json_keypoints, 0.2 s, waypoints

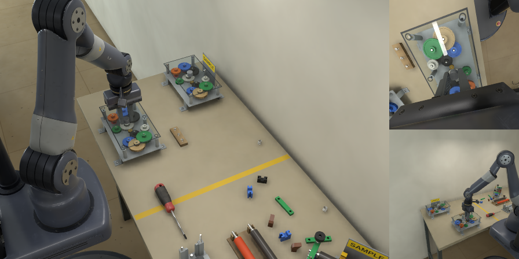R 333 265 920, 0 -1 -100, -100 -1 0, 21. Base. Camera 78 -800 1907, 31 65 -70, 90 -44 -1
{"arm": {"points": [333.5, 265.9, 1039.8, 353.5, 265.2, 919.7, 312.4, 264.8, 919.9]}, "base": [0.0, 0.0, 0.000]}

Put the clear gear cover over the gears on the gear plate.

{"arm": {"points": [332.8, 265.2, 1031.7, 342.8, 264.9, 911.7, 322.3, 264.6, 911.7]}, "base": [0.0, -0.4, 0.000]}
